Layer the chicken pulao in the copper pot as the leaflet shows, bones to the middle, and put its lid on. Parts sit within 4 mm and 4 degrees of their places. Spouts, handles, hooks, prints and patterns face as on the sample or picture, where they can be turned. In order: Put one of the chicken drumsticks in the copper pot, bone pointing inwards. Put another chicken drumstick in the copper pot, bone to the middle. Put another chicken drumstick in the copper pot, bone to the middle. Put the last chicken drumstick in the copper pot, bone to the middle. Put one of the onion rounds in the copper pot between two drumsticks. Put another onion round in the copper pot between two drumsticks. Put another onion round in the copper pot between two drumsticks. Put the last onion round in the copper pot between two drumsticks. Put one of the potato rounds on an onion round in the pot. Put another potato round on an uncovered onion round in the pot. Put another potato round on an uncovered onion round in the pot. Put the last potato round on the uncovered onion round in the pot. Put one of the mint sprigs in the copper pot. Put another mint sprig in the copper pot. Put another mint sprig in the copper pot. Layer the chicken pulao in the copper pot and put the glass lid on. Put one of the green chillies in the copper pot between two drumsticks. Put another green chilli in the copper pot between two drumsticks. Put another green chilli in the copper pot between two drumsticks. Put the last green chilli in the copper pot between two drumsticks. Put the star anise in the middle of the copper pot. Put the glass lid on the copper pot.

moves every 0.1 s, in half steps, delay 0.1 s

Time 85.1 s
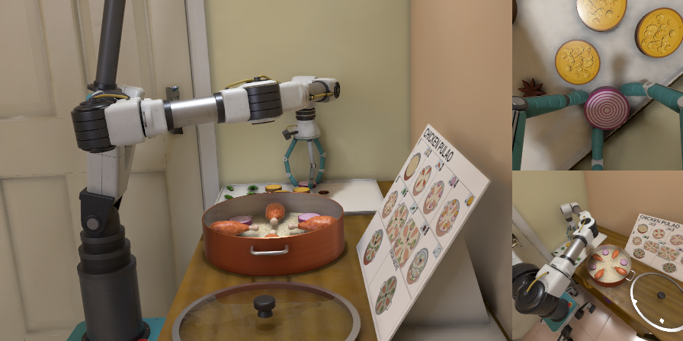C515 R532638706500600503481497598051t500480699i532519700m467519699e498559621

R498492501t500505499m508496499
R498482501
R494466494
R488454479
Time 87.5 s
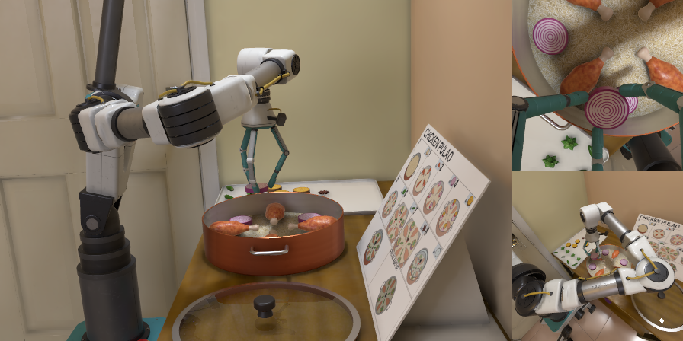C515 R495609609499600500404499473049t500481699i532518699m468518699e462552529

R452494376497434504500
R452498376497440504500
R452504385498450501500
R457512394498464501500
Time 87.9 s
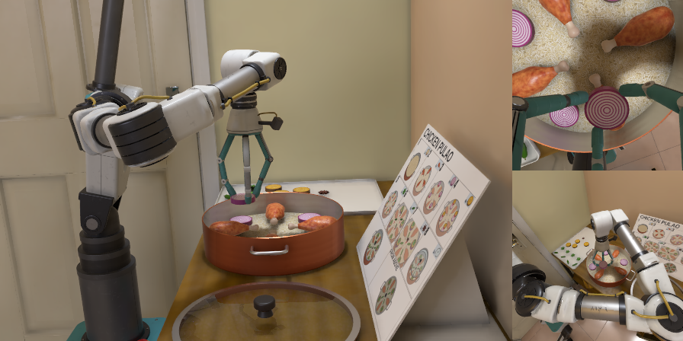C515 R487609587498600499420497440049t500481699i531518699m468518699e441556516

R464520415498478501500
R475528438498488501500
R484528463
R490522483
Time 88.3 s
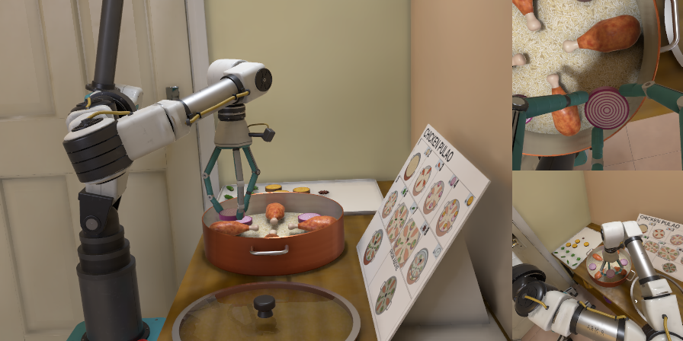C515 R482614574498600498427497432049t500481699i531518699m468518699e427560511

R495512496
R498504501
hold
hold
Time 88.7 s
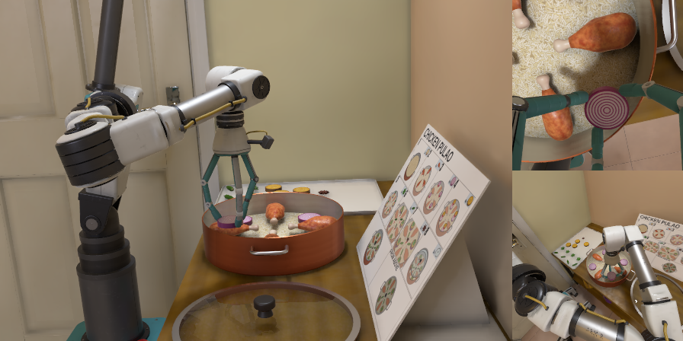C515 R482616573497600498427497432049t500481699i531518699m468518699e425561511

hold
R501512502
R501528502500498500500
R503550501
R503560501
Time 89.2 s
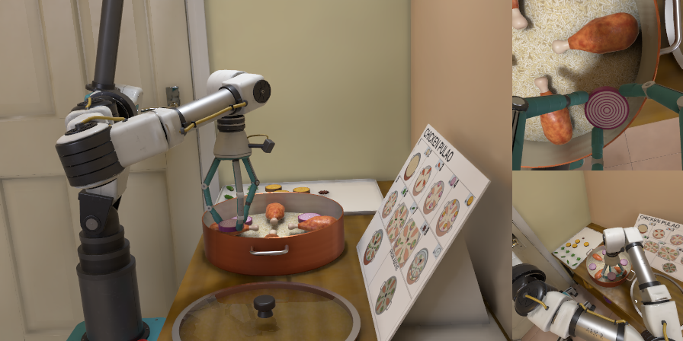C515 R482620573497600498427496432049t500481699i531518699m468518699e425562511

R502558503
R501548502
R499532503
R499518503
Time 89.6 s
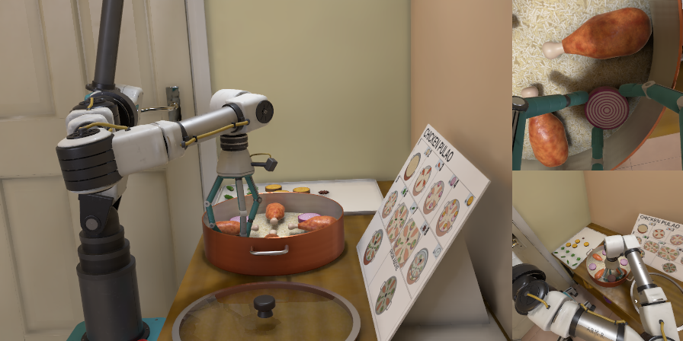C515 R483630573497600498427496432049t500481699i531518699m468518699e424564511

hold
Rt500505498i493496499m506495498
hold
hold
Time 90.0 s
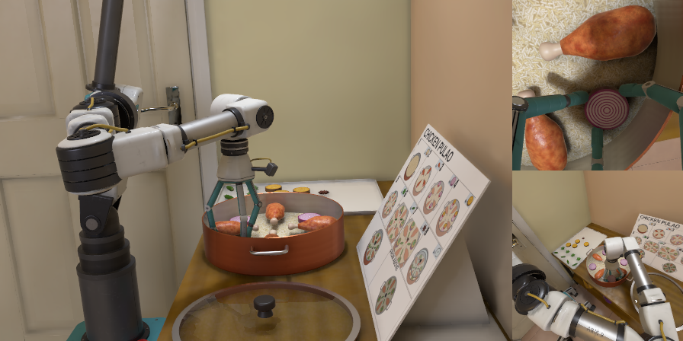C515 R483631573497600498427497432049t500481699i531519699m468518699e424564511

Rt500503500i497498500m503498500
R497496502t500500501i501500500m500500501
R497494502t500499500m499501500
R498492501t500498500i501501500m499501500
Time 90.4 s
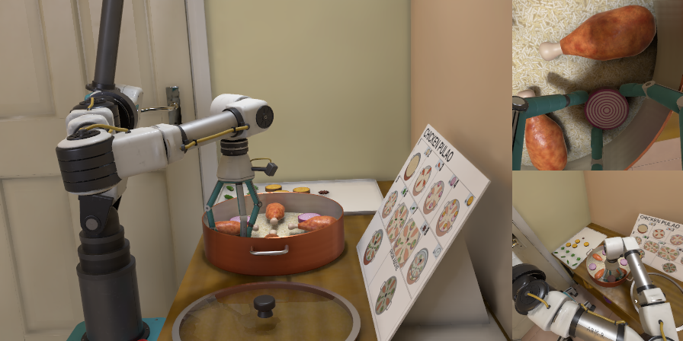C515 R483631573497600498427497432051t500480700i533519700m466518700e424564511

R499484503t500498500i502501500m499501500
R500472504t500497500i502501500m498501500
R503452514500502500500t500487500i507504500m493504500
R507436528500506500500t500482500i508504500m492505500e529482507
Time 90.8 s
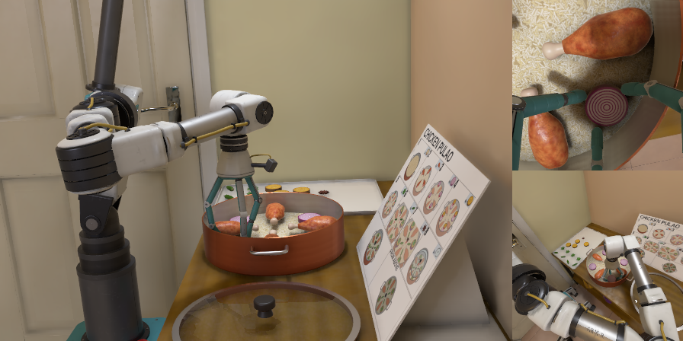C515 R483627574497600498427497432060t500474699i536521700m463520700e425563511

R519430558499514498500i505503500m496503500e566474520
R529434589499524498500t500493500i501500500m500501500e599470534
R537446612499540498500i498499500m503499500e620470548
R543460623499554498500i496498500m504498500e627470560
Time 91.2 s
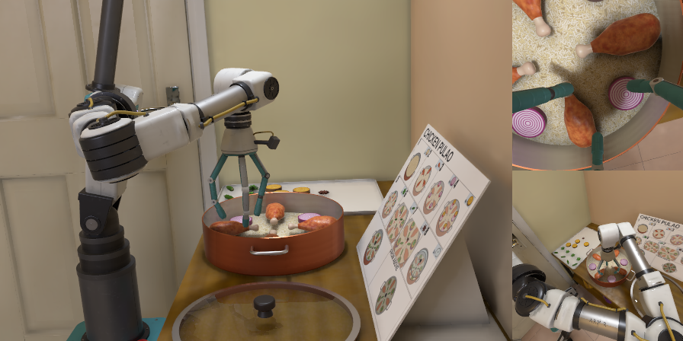C515 R488616586498600498419497442076t500459699i540523700m460523700e440558516

R543472627499564498500i496498500m504498500e621470565
R544480629501568497500i497498500m503498500
R542486630501572497500
R542492630501572497500
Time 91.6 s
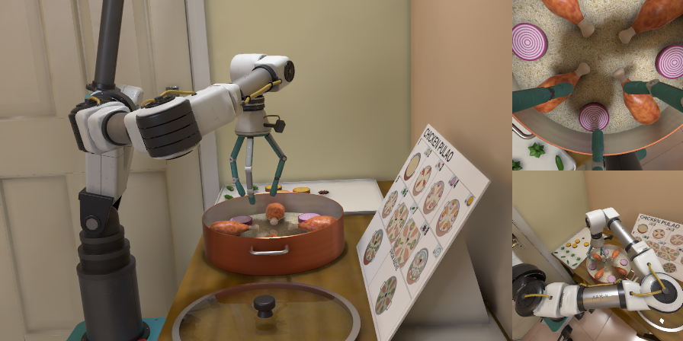C515 R496612608498600498403498478070t500459699i536521700m464521700e462553529

R544496629501574497500
R544498629501574497500e587476598
R543500627501574497500
R544504629501572497500
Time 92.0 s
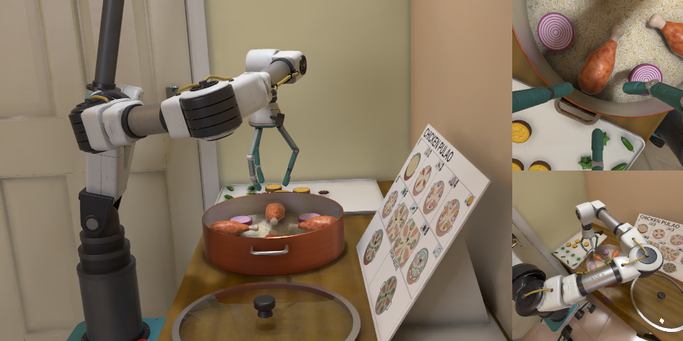C515 R504612630498600499402499521070t500459699i536521700m464521700e479549547

R543508627501572497500
R544512629501572497500
R541514628501574497500
R541516628501574497500
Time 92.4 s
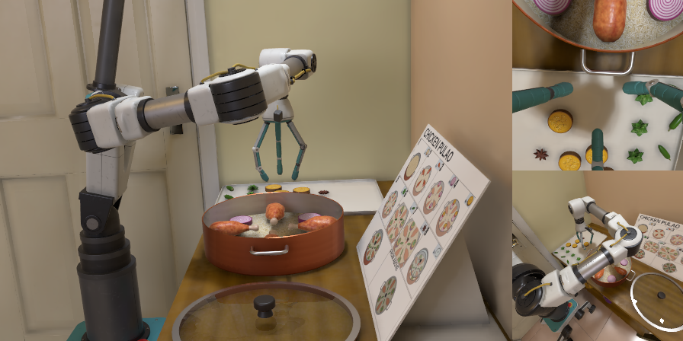C515 R512614652499600499420500560070t500459699i536521700m464521700e490547568

R543520627501574497500
R542524625501572497500
R542530625501566497500
R542536621503558496500
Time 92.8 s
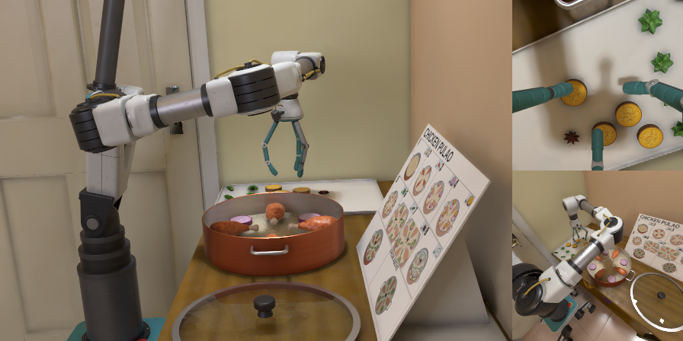C515 R519618674499600499453500588070t500459699i536521700m464521700e497547589

R538542609503544496500
R531546593503530496500
R522546568501518497500
R514542545
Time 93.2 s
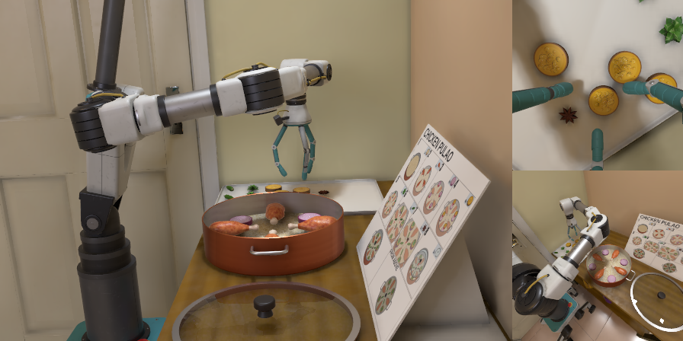C515 R526626691500600500473500596070t500459699i536521700m464521700e499552606

R507532526
R502522512
hold
hold
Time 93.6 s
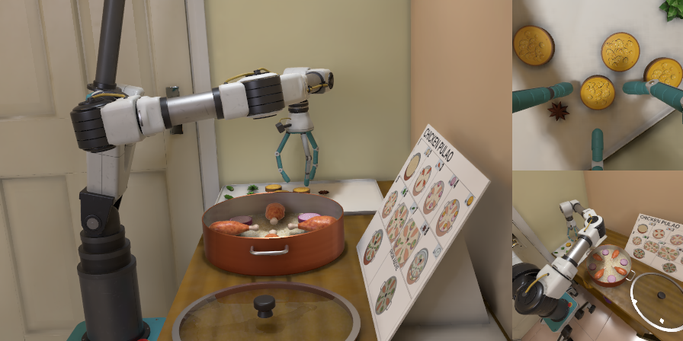C515 R527631694500600500475500597070t500459699i536521700m464521700e499554609

hold
R498508501500502500500t500502500i498499500m502499500
R499518503t500504499i495497499m505497499
R499530503t500502500i498499500m502499500
R499534503
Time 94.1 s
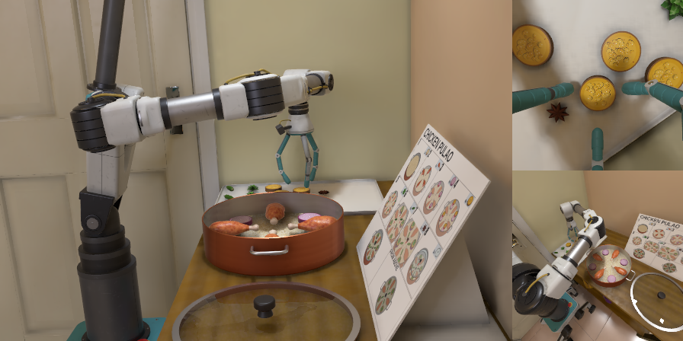C515 R527633694500600500475500597063t500462699i533519699m467519699e499556609

R498530501
R499520503
hold
hold
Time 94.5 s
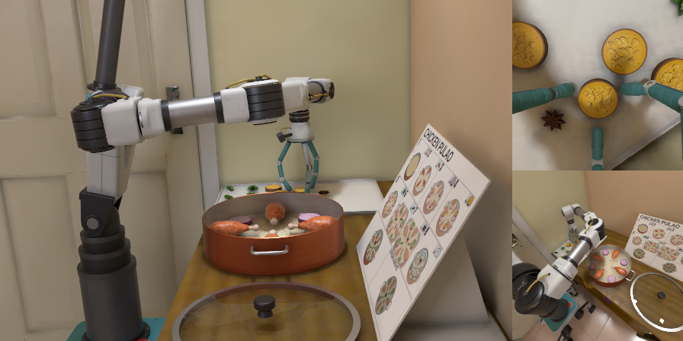C515 R527638694500600500475500597065t500461699i534519700m466519700e499558610

hold
hold
Rt500505500i496497500m504498500
hold
Rt500505500i495497500m504498500
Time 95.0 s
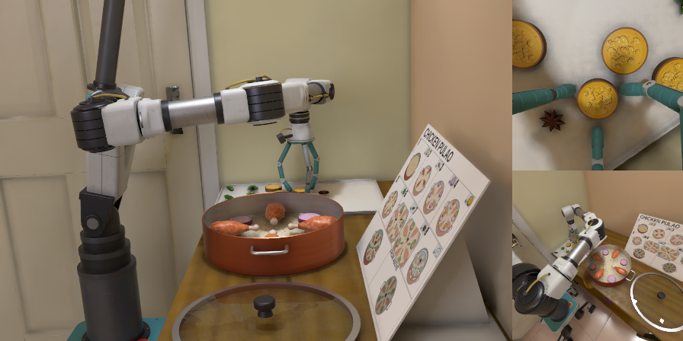C515 R527638694500600500475500597058t500465699i531517700m469518700e499558610

Rt500505500i495498500m505497500
Rt500505500i495498500
Rt500499500i500500499m505497500
Ri501499500m505497500
